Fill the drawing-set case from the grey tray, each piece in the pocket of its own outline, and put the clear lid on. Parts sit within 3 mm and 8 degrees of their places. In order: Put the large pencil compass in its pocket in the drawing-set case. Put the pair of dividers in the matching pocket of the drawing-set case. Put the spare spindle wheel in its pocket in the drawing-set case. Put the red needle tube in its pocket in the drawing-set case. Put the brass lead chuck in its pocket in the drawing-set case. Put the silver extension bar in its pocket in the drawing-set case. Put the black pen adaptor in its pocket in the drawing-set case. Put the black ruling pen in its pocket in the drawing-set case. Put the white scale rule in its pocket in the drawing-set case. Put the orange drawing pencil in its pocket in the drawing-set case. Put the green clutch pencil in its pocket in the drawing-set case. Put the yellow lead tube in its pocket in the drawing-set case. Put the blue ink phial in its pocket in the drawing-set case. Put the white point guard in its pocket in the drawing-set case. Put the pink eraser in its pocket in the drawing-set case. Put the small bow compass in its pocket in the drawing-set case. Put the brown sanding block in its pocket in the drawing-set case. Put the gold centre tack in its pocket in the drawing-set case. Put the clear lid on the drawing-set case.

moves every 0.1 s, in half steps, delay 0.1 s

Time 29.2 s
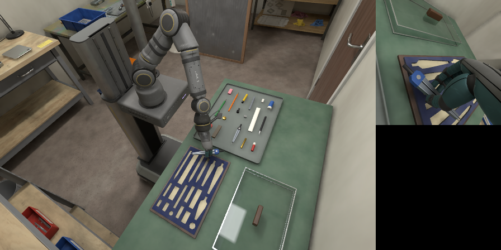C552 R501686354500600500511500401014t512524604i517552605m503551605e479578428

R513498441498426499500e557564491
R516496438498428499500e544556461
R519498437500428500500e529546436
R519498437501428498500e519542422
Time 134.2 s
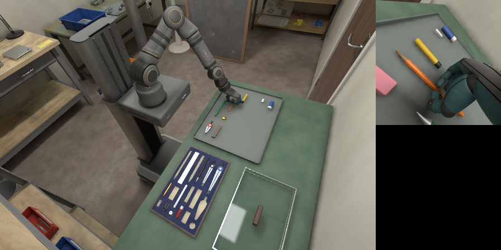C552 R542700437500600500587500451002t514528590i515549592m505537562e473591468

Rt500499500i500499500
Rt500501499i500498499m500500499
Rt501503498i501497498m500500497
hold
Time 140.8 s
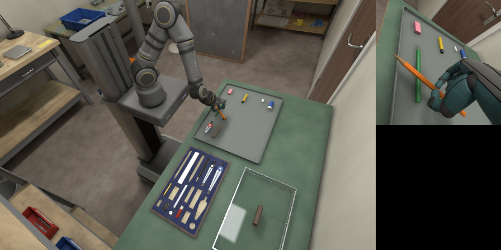C552 R518689416501600499591500541000t515530590i516545592m506537555e474575436

R436500430501428503500
R439500427501428503500e543540456
R440502425499428502500e543544456
R442502424499428502500
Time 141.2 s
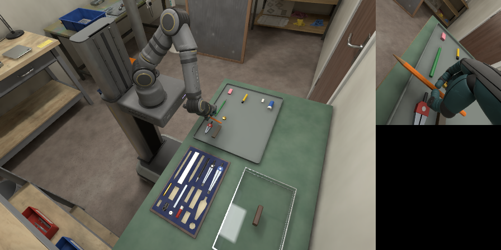C552 R507689404501600500566500575000t515530590i516545592m506537555e480579428

R442502424499428502500
R447500423500428500500
R447500423500428500500
R449500422500428500500
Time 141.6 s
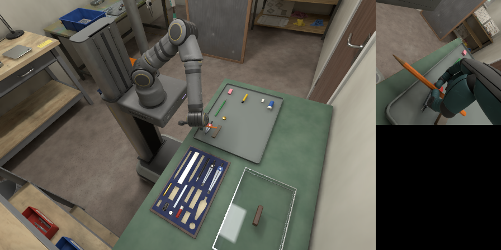C552 R497689392501600500529500596000t515530590i516545592m506537555e486586420

R449500422499428502500
R452500421499428502500
R454500422499430502500
R455500418499430502500t500504499i501496498m500501499
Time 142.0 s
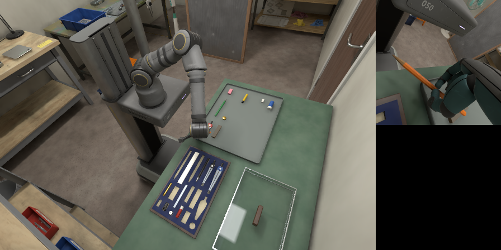C552 R488689379501600500487500599000t515530590i516545592m506537555e489592412

R455500418500428500500
R458500417498428499500
R458502417498428499500e508526484
R461506420497432501500e515536493
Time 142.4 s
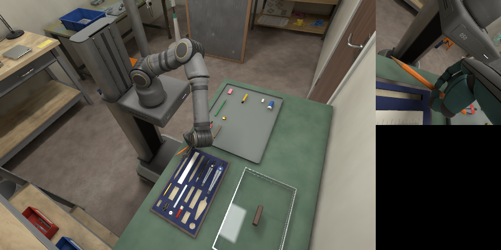C552 R480689365501600501448500585000t515530591i516545592m506538554e490597407

R463512425497436501500e523548500
R472524441498450499500e525552502
R481536459498464499500e519546500
R491532478
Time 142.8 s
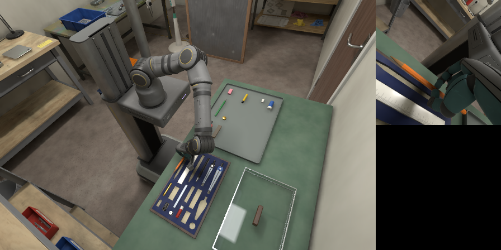C552 R474691352500600501420500560000t515530591i516545592m506538554e493604405

R497518490498492499500
hold
hold
hold
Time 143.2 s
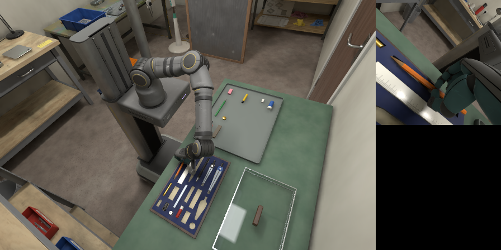C552 R472695349500600500415500553000t515530591i516545592m506538554e494608405

hold
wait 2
R499502502494504504500
R499506504487506508500
R501508504
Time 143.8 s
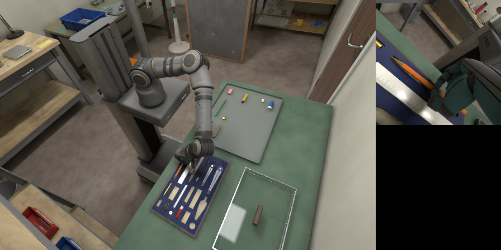C552 R472695350499600498416500554000t515530591i516545592m506538554e494608405

R501508503492504504500
R500506500
Ri500497498
Rt500501499i500499499
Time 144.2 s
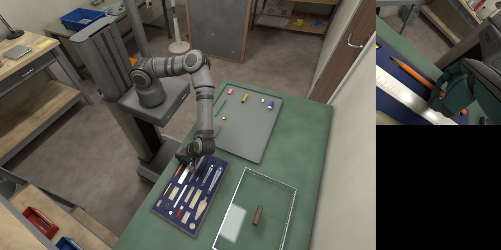C552 R472697350497600494417501556000t515530591i516545592m506538554e495609407

Rt500499500i500501500
Rt500498500i500501500
Rt500498500i500502500
Rt500496500i500506500m500500502
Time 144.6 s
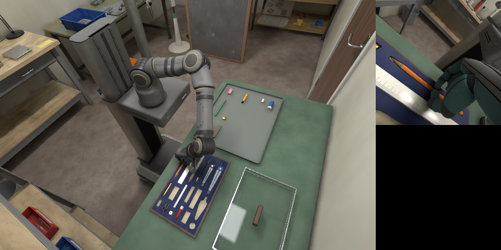C552 R472697350497600494417501556001t515529591i516546592m506538554e495609407

Rt500496500i499507500m500499505
Rt500498500m500499506
Rm500500505
Rm500500504
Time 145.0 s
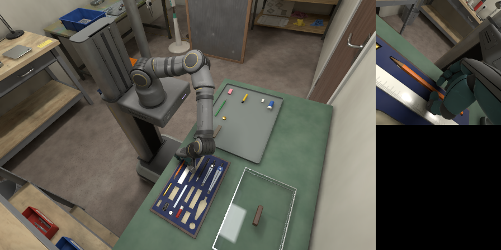C552 R472697350497600494417501556007t514525591i515553592m506536559e495609407

hold
Ri500500499
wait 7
R498490499507500498500
R500480500513500494500
R506466508513500494500
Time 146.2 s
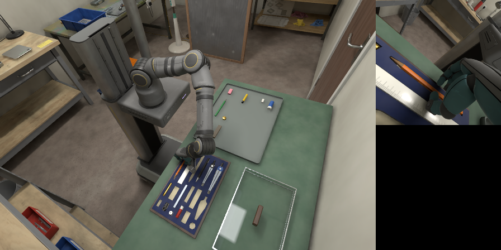C552 R472697350497600494417501556007t514525591i515554591m506536562e495609407

R515460522t500498500i500502500
R532466552
R549478577
R562490599500498500500
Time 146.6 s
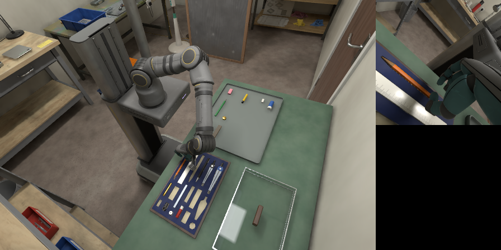C552 R474691352500600500417500556008t514524591i515554591m506536562e494605409

R568496607
R570498612
R570498612
R570500612502498501500
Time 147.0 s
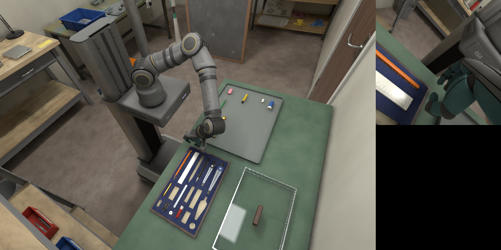C552 R486689371500600499417500555010t514523591i515555591m506536562e495599423

R570500612
R571500610e489492566
R571500610e488496562
R570500612e488498557
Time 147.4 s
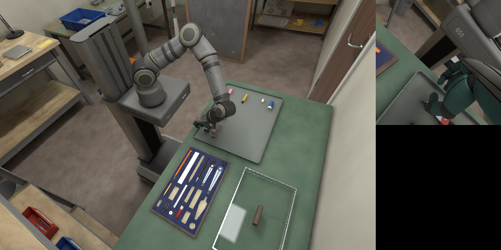C552 R498689390499600499416500554010t514523591i515555591m506536562e493597435

R570500612e488500551
R570498612503498499500
R571500610
R568510605
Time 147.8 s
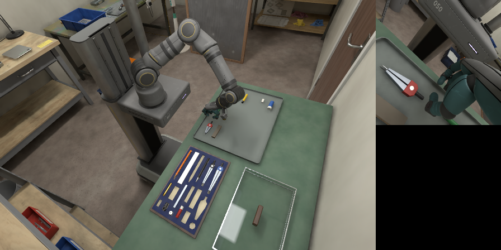C552 R510689410499600499416500554010t514523591i515555591m506536562e491597445

R563524597
R549534577
R534536553
R518526528
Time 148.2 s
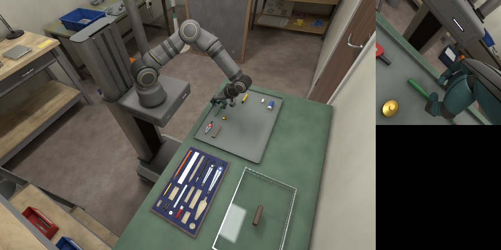C552 R521693427499600500415500553010t514523591i515555591m506536562e492600450

hold
hold
hold
hold
hold
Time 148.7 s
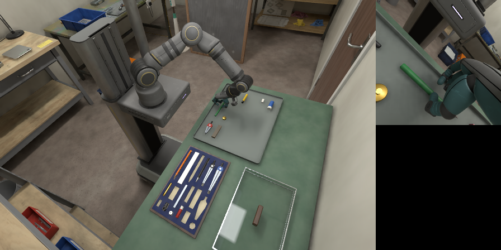C552 R523696431500600500415500553010t514523591i515555591m506536562e493603450

R499498496
hold
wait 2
R499504496
R499508496
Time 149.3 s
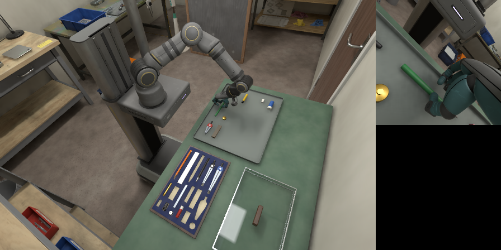C552 R523696430500600500415500553010t514523591i515555591m506536562e493603450

R499514496497500501500
R499516497
R499516497
R499514497
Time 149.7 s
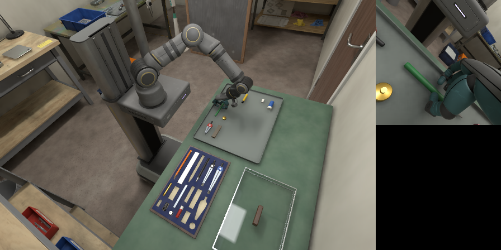C552 R523698430499600499415500553010t514523591i515555591m506536562e493604450

hold
hold
R500500500
Rt500503500i500498500
Rt500505500i500495500
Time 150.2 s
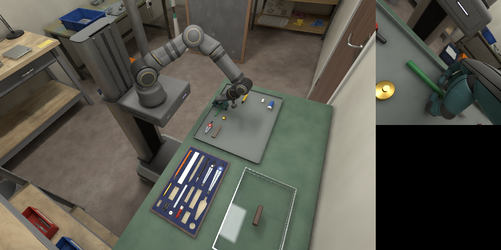C552 R523700430499600499415500553010t514523591i515555591m506536562e494606450

hold
Ri500496501
Ri500496501
Rt500501500i500495500
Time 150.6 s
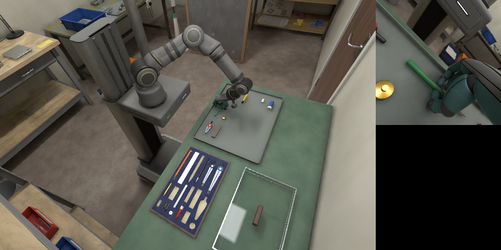C552 R523700430499600499415500553003t514528591i515551591m506536562e494606450

Rt500502500i501495500
Rt500500499i500499499
Rt501503498i501498498m500500498
Rm500500497
